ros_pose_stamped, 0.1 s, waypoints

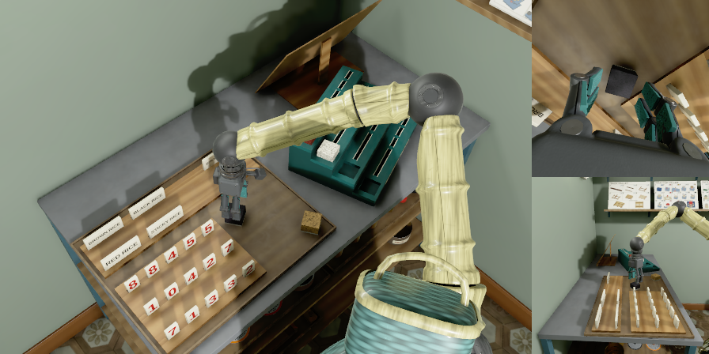R 737 -79 81, 0 1 -100, -72 69 0, 66. Base. Camera -47 293 1337, 52 -31 -80, -52 -85 0
pose: {position: {x: 0.7368, y: -0.0794, z: 0.0808}, orientation: {x: -0.392, y: 0.920, z: 0.003, w: 0.001}}
gripper: {position: 0.0664}
base: {forward: 0.0000, left: 0.0000, turn_left: 0.000}

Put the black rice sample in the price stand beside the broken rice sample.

pose: {position: {x: 0.7367, y: -0.0790, z: 0.0794}, orientation: {x: -0.388, y: 0.922, z: 0.003, w: 0.004}}
base: {forward: -0.0001, left: 0.0000, turn_left: -0.001}
